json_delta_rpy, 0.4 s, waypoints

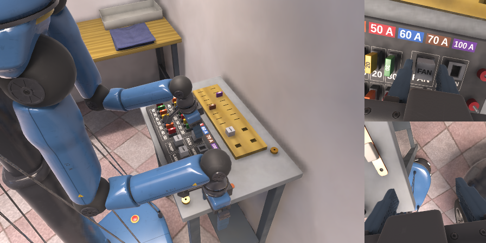R 363 -284 67, 0 0 -100, 0 -100 0, 94. L 435 35 81, 21 0 -98, 0 -100 0, 40. Base. Camera 188 -635 806, 20 70 -69, 94 -34 -7

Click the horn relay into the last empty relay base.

{"right": {"position": {"x": -0.1, "y": 0.0, "z": -0.3}}, "left": {"position": {"x": 109.1, "y": -13.8, "z": 12.3}, "rotation": {"roll": 0.1, "pitch": 0.1, "yaw": 0.0}}, "base": {"forward": 0.0, "left": 0.1, "turn_left": 0.0}}
